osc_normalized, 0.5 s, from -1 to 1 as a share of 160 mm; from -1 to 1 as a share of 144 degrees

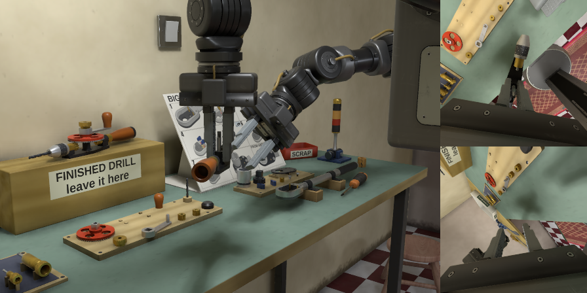R 483 -31 847, -2 86 -51, -44 -47 -77, 38. L 427 105 879, -1 1 -100, -87 -50 1, 13. Camera -28 627 1033, 64 -74 -20, -76 -65 0

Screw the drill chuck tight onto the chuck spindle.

[0.379, -0.040, -0.249, -0.234, -0.032, 0.037, 0.31, 0.083, 0.135, -0.242, 0.008, -0.006, 0.375, 0.89]
